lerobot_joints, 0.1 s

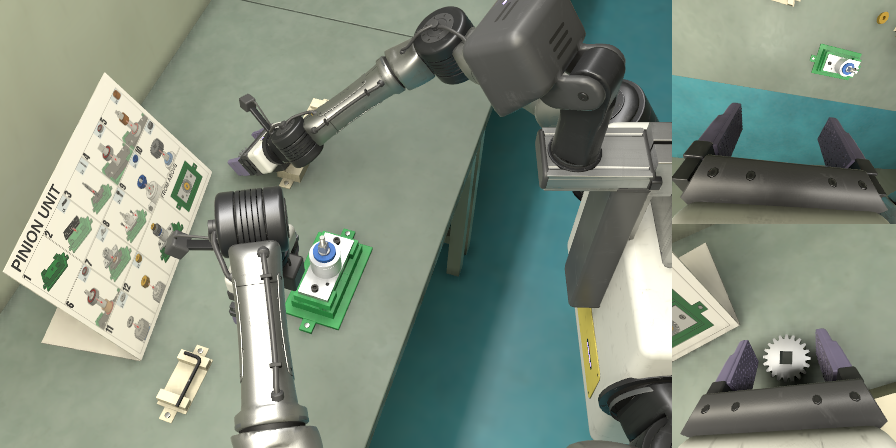R joints 59 55 -90 73 18 -42 -89, 635 -510 29, 67 -37 -65, -48 -88 0, 72. L joints 98 19 -78 97 98 -99 -117, 492 6 399, 4 -8 -100, -29 -96 6, 94. Torso joints 453. Base. Camera 319 497 1285, 9 -55 -83, -100 -6 -6
{"right_j1.pos": 59.2, "right_j2.pos": 54.7, "right_j3.pos": -90.5, "right_j4.pos": 73.4, "right_j5.pos": 18.4, "right_j6.pos": -42.1, "right_j7.pos": -88.6, "right_grip.pos": 76, "left_j1.pos": 98.5, "left_j2.pos": 18.6, "left_j3.pos": -78.1, "left_j4.pos": 96.7, "left_j5.pos": 98.3, "left_j6.pos": -98.7, "left_j7.pos": -116.8, "left_grip.pos": 100, "t1.pos": 452.5, "forward.pos": 0.0, "left.pos": 0.0, "turn_left.pos": 0.0}

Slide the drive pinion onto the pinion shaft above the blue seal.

{"right_j1.pos": 58.7, "right_j2.pos": 54.3, "right_j3.pos": -90.4, "right_j4.pos": 72.6, "right_j5.pos": 17.8, "right_j6.pos": -41.7, "right_j7.pos": -88.1, "right_grip.pos": 76, "left_j1.pos": 98.5, "left_j2.pos": 18.6, "left_j3.pos": -78.1, "left_j4.pos": 96.7, "left_j5.pos": 98.3, "left_j6.pos": -98.7, "left_j7.pos": -116.8, "left_grip.pos": 100, "t1.pos": 452.6, "forward.pos": 0.0, "left.pos": 0.0, "turn_left.pos": 0.0}
